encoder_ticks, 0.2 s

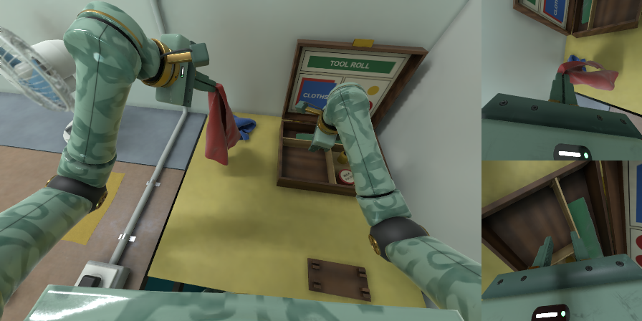R joints 40 12 -19 97 66 -135 -2, 562 -211 871, 31 -3 -95, 91 -29 31, 35. L joints 53 19 -25 123 83 -121 -18, 536 94 1079, 62 -44 -65, -66 15 -73, 2. Torso joints 304. Base. Head 3 54. Camera 152 4 1329, 58 3 -81, 5 -100 0
2505,2190,1830,3157,2793,512,2026,35,2652,2266,1761,3445,2987,668,1847,2,304,0,0,2048,2081,2667

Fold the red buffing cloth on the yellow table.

2499,2185,1843,3155,2784,511,1993,35,2652,2267,1761,3445,2987,668,1847,0,304,0,0,2048,2083,2666
